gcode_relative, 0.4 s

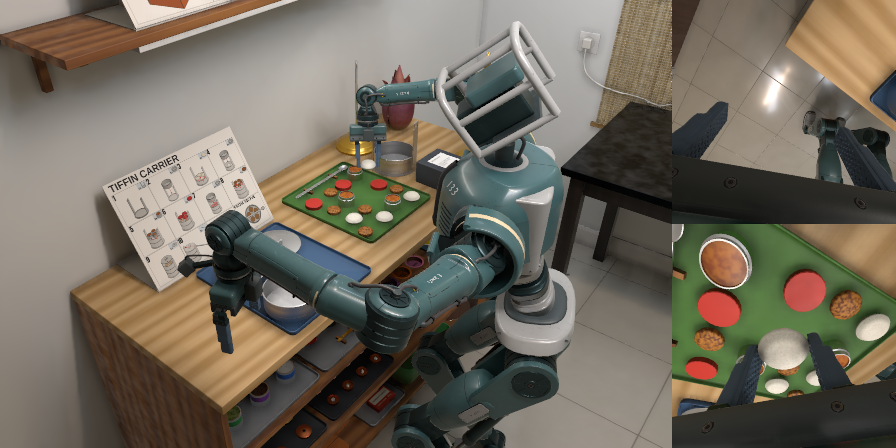R 443 -445 98, -8 26 -96, -95 -32 0, 48. L 443 451 242, 1 1 -100, 0 -100 -1, 110. Base. Camera -2 1194 1050, 26 -78 -57, -95 -30 -3

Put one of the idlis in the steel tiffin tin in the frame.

T1 G91 G1 X-20.4 Y-83.4 Z31.7 A0.2 B0.1 C7.3 S46.0
